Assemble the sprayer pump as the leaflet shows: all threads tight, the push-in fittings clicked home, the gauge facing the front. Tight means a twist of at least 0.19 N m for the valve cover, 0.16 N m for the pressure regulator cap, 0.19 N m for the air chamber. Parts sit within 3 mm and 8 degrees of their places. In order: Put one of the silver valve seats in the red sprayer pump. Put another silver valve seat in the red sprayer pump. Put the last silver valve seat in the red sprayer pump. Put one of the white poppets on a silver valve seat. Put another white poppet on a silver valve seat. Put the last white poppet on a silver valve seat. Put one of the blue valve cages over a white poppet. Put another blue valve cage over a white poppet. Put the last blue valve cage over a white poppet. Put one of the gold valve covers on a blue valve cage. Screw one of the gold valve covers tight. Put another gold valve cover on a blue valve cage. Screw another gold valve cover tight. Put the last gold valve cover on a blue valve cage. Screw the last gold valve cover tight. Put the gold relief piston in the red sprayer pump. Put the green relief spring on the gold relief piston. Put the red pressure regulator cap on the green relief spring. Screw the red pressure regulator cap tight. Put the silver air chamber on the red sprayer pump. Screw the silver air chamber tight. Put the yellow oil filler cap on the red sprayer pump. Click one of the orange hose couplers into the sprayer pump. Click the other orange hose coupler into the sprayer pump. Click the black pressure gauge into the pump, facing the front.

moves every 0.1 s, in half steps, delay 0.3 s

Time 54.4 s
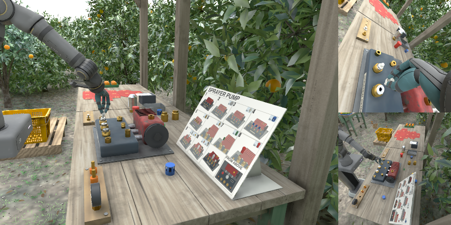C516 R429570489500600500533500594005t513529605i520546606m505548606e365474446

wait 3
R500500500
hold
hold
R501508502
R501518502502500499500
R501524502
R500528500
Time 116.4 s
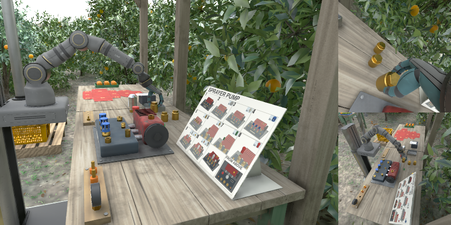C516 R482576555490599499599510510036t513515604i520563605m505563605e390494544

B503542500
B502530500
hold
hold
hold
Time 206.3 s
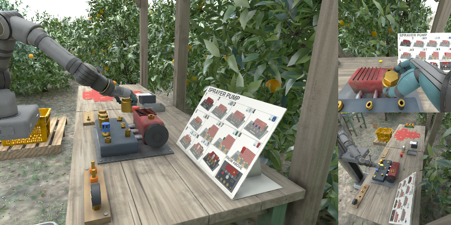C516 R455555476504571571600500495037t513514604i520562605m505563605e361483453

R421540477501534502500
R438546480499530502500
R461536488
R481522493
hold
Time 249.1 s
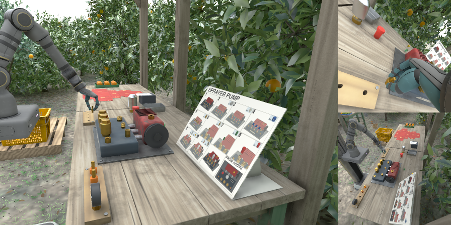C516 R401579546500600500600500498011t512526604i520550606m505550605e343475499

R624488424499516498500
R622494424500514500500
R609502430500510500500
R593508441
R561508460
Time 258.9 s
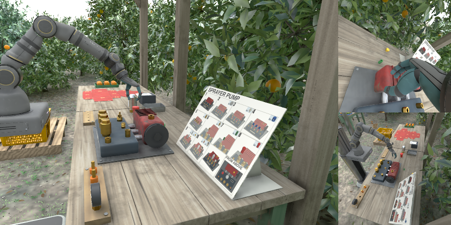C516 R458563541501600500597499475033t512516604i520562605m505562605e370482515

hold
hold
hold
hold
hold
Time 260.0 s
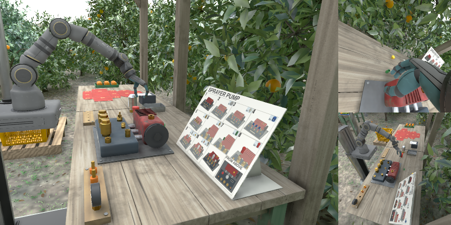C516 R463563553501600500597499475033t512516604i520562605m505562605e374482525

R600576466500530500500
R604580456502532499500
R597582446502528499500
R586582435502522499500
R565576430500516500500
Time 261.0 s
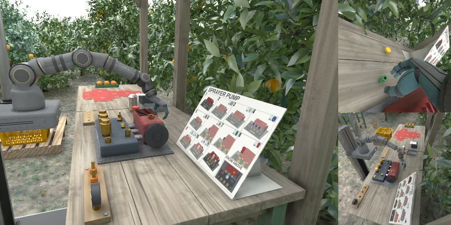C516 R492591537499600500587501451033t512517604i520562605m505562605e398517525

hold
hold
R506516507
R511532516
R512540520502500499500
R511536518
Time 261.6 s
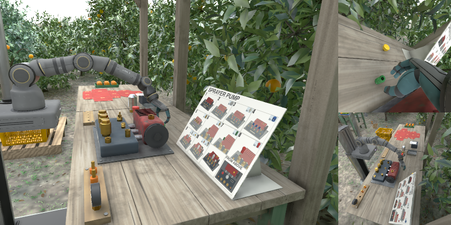C516 R494593534500600500587500451033t512517604i520562605m505562605e399519525

R508522512
hold
hold
hold
hold
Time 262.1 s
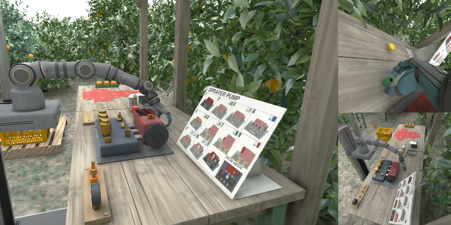C516 R496599538500600501587500451033t512517604i520562605m505562605e400528526

Rt500503500i500498500m500498500
Rt500505500i500496500m500496500
Rt500505500i500496500m500496500
Rt500505500i500496500m500496500
Rt500504500i500496500m500496500
Rt500504500i500496500m500496500
Rt500504500i500496500m500496500
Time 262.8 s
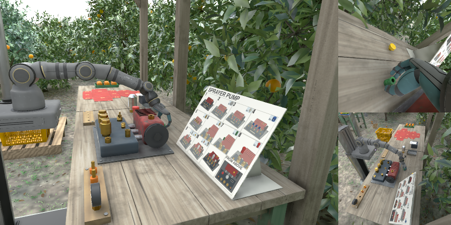C516 R496599538500600501587500451025t513521604i520559605m505558605e400529526

Rt500504500i500496500m500496500
Rt500504500i500496500m500496500
Rt500504500i500495500m500496500
Rt500499500i500495500m500501500
Rt500503499i499499500m500499500
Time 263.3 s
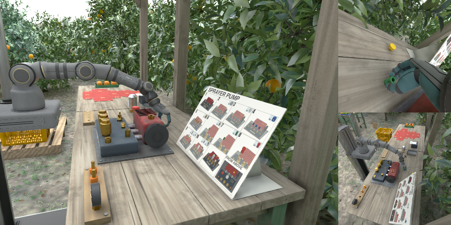C516 R496599538500600501587500451014t513526605i520553605m505553605e400529526

Rt501509497i499498499m500497498
Rt501514496i499497498m500494498
R499496498t501510497m500496498
R499468498t501509497i499495498m500496498
R498434499m500495498
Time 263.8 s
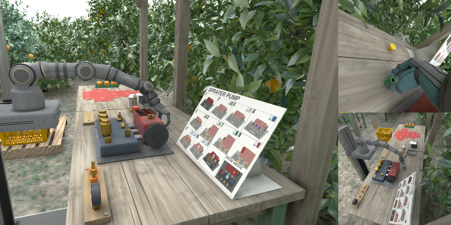C516 R496599538500600501587500451012t513527604i520551606m505552605e400529526

R491398498t501509497
R483374499500498500500t501510497
R468362497
R451362495500496500500
R426374489t501511497
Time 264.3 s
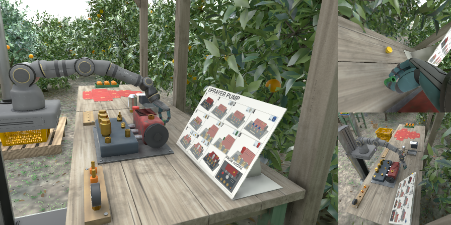C516 R495589538500600501587500451011t513528604i520551605m505552605e398518526

R404392483t501512496i499494498m500494498e417362478
R381422475498500501500t501513496e403370473
R366452467498502501500
R358482461
R357506455499504502500m500493497
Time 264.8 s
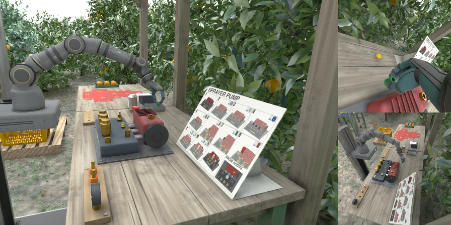C516 R483564536501600501588500453010t513528604i520551605m505552605e385491523

R358526453
R364540451501504502500
R381548454501502502500
R402550461
R437538474
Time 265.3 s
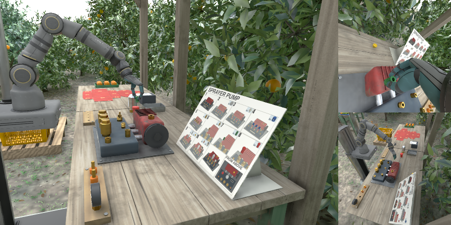C516 R455562528501600500587499451010t513529604i521551605m506552605e364474518

R467524486
hold
hold
hold
hold
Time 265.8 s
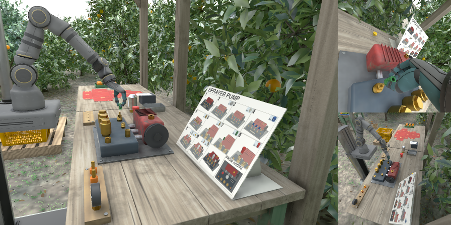C516 R440569522501600500587499451010t513529604i521551605m506552605e358472516

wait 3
R501500498
hold
hold
R500502500498500501500
R500506500
R501510502
R500514500498500501500
R500518500
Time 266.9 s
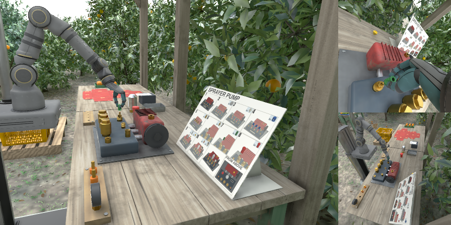C516 R440570522500600499587499451010t513529604i521551605m506552605e359472516

R500524500
R500526500
R500528500
hold
Rt502512496m499493497
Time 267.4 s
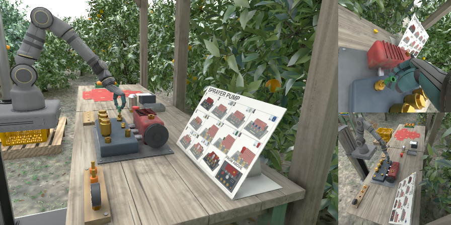C516 R440573522500600498587499451010t513529604i521551605m506552605e361473518

hold
hold
hold
Rt501506498i499497499m500497499
R501500498t500499500i500499500m501500500
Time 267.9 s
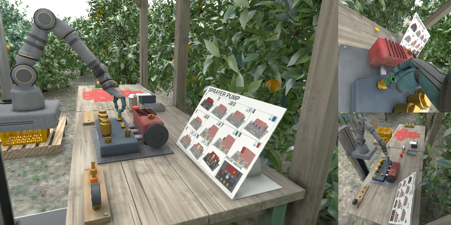C516 R440576522500600498587499451012t513527604i521552605m506552605e362474519

Ri500501500m500501500
Rt500499500i500502500m500502500
Rt500498500i500503500m500502500
R502496501t500497500i500503500m500503500
R508476512500496500500t500491500i500508500m500508500
R517458531501490502500t500486500i500513500m500513500
R526456563503480503500t500482500i499517500m500517500
R533468597503470503500t500483500i499516500m500516500
R534490621504462505500
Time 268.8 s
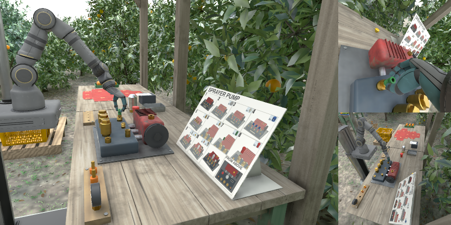C516 R440573524500600498588499452028t513519604i521560605m506560605e361473518

R530506635504456505500
R526520638504454507500
R523526641504452507500
R520532640502452508500
R516536639502454508500
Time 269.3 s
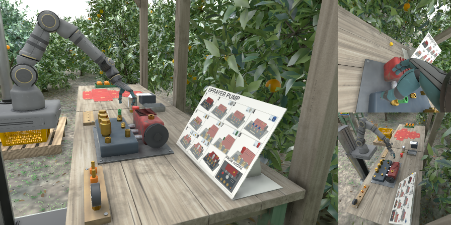C516 R447572549496600500598504479061t513503604i520576605m506576605e366476522

R515538637502456508500
R514538633502458506500
R513536621504466505500
R510530603503474503500
R505522569
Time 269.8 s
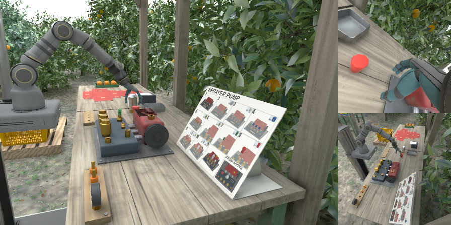C516 R450578574491600498599509507061t513502604i520576605m506576605e377486530

hold
hold
hold
R502498499
hold
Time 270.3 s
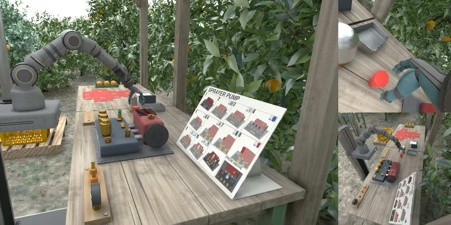C516 R451582588490599498598511518061t513502604i520576605m506576605e381493535

hold
R500518508
R499536517e514526513
R498544521e515530517
R497538518e511526516
R499524511500498500500e506516513
hold
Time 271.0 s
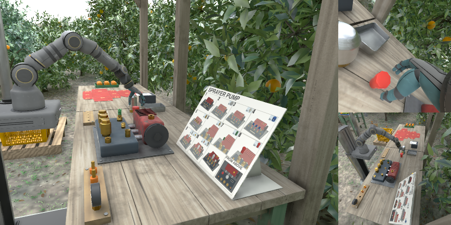C516 R451586590490599498598510518061t513502604i520576605m506576605e383496536

hold
R499500498500500500500
R499500498
hold
Rt500503500i500497500m500497500
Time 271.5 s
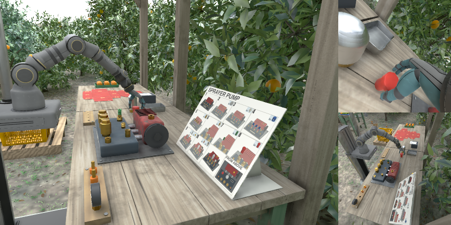C516 R450590592490599498598510519061t513502604i520576605m506576605e384498538

Rt500506500i500495500m500495500
Ri500495500
Rt500505500i500495500m500495500
Rt500505500i500495500m500495500
Rt500505500i500495500m500495500
Rt500505500i500495500m500495500
Ri500495500m500495500
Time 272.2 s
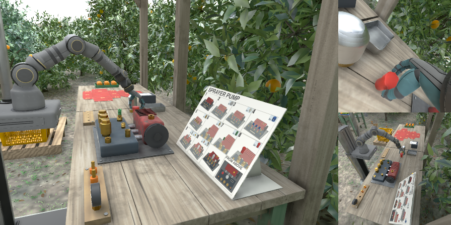C516 R450590592490599498598510519050t513508604i520570605m506570605e384498538

Rt500499500i500495500m500495500
Rt500505500i500498500m500498500
Rt501517497i499494499m500494498
Rt502528494i499491498m499491497
R499494498t502528493i499488498m499489497
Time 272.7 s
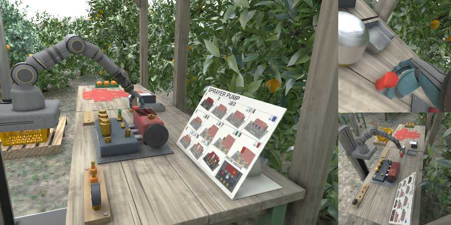C516 R450590592490599498598510519042t513510605i520564605m506564605e384498538

R493470491t502528492i499486497m499486496
R483440482t502527493i499485497
R463414463
R445400445
R432396428500496500500
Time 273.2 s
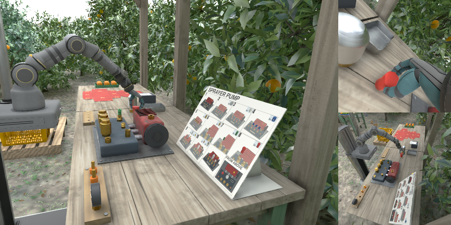C516 R450588591490599498598510518038t513514604i520565605m505565605e382495536

R425396417500492500500
R425400409499488502500
R427404402499484502500
R433410394499478502500
R441416386498472501500
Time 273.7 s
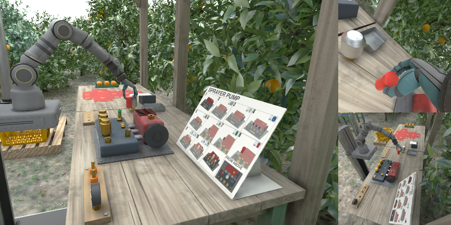C516 R438568579491600498597510521038t513514604i520564605m505564605e368477523

R456430373498466501500
R477444365498460501500
R503466362500454500500
R526486364500448500500
R548508368502446499500
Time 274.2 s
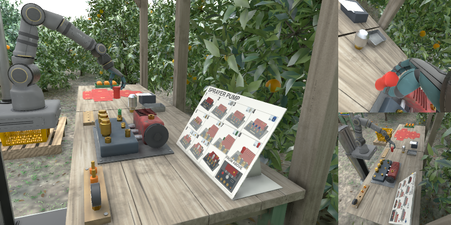C516 R426551554490599495591511540038t513514604i520564605m505564605e345468511

R563526376500446500500
R568540394499452498500
R562546416499460498500
R543536444499474498500
R523522471
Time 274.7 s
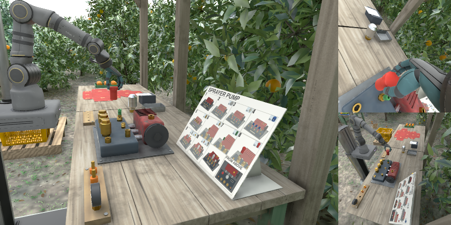C516 R433551531491599493574511566038t513514604i520564605m505564605e351469507

hold
R503502497500498500500
R502500499
hold
hold
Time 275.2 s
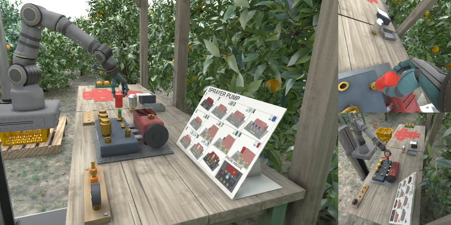C516 R440557522493599492564511576038t513514604i520564605m505564605e359471505

R501504502
R502508501
R502512501
R502516501
R500522500
R500528500
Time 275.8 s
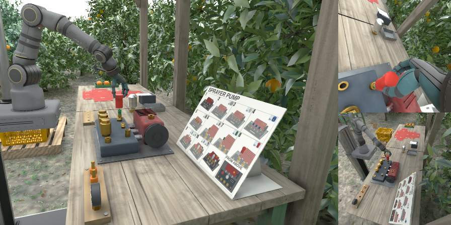C516 R440558522493599492564511576038t513514604i520564605m505564605e360471504

R500530500
R500532500
R502532499
R500534500
R502534499
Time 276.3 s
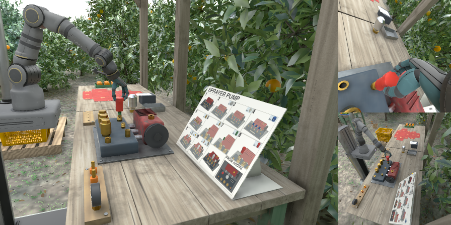C516 R440563523493599492564511576038t513514604i520564605m505564605e362472504

R500532500
R500522500
R500512500
hold
Rt501528492i498486497m501487496
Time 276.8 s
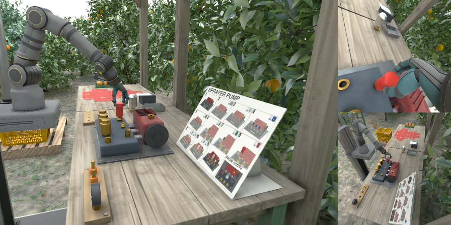C516 R440569523493599492564511576038t513514604i520564605m505564605e366474503

hold
hold
R502502499500530500500
R501502498500562500500
R501502498500586500500
R501504496501598502500
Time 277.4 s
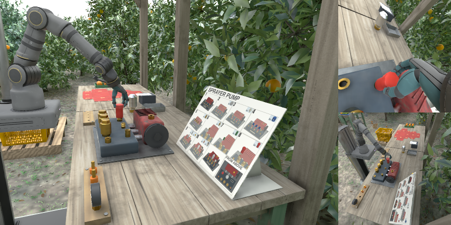C516 R440570523493599492569510572038t512513604i520563605m506564605e365474503

R501504496500600500500
R501504498500598500500
R501504498500596500500t504528492
R501504498500594500500
R501504498500606500500
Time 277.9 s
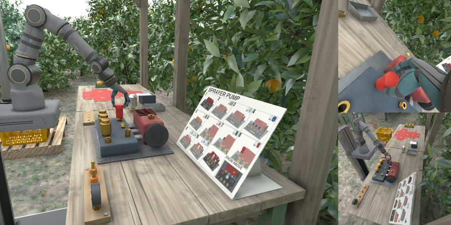C516 R440570522489599497597511522038t511514604i520564605m506565605e360471511

R501502496498620499500
R499500496498634499500
R499500496495644497500t505528492
R499500498498648499500
R498500499498650499500
